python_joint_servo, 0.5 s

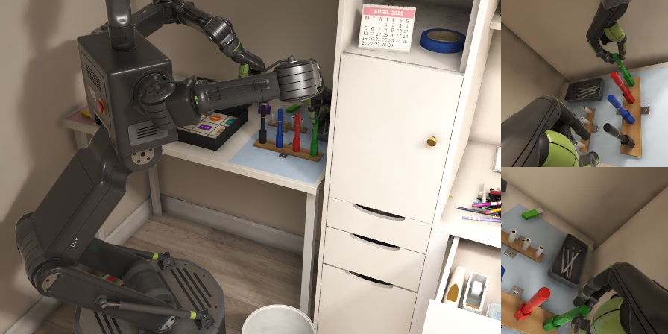R joints 110 38 -122 98 -101 38 -138, 559 -132 141, -1 0 -100, 89 45 0, 10, tips 15 34 124, 24 59 125, 7 59 125, -10 40 66, -21 39 60. L joints 94 37 -89 123 61 -77 70, 438 51 193, 0 -1 -100, -94 34 0, 8, tips 15 -30 125, 15 -64 126, 6 -43 74, -10 -40 66, -22 -40 59. Torso joints 351. Base. Camera -402 -1419 1006, 41 73 -55, 87 -49 0
right.servo_j([1.915, 0.660, -2.129, 1.702, -1.771, 0.662, -2.410])
right.gripper.move(0.010)
right.move_thumb(0.015, 0.034, 0.124)
right.move_index(0.024, 0.059, 0.125)
right.move_middle(0.007, 0.059, 0.125)
right.move_ring(-0.010, 0.040, 0.066)
right.move_little(-0.021, 0.039, 0.060)
left.servo_j([1.648, 0.643, -1.549, 2.151, 1.060, -1.343, 1.228])
left.gripper.move(0.008)
left.move_thumb(0.015, -0.030, 0.125)
left.move_index(0.015, -0.064, 0.126)
left.move_middle(0.006, -0.043, 0.074)
left.move_ring(-0.010, -0.040, 0.066)
left.move_little(-0.022, -0.040, 0.059)
torso.move(0.351)
base.move(0.000, 0.000, 0.000)

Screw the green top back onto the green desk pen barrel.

right.servo_j([1.905, 0.538, -2.095, 1.754, -2.039, 1.064, -1.599])
right.gripper.move(0.000)
right.move_thumb(0.017, 0.052, 0.118)
right.move_index(0.022, 0.051, 0.122)
right.move_middle(0.006, 0.052, 0.122)
right.move_ring(-0.010, 0.040, 0.060)
right.move_little(-0.021, 0.039, 0.055)
left.servo_j([1.649, 0.644, -1.548, 2.150, 1.062, -1.343, 1.227])
left.move_index(0.015, -0.063, 0.126)
left.move_ring(-0.010, -0.041, 0.066)
left.move_little(-0.021, -0.040, 0.059)
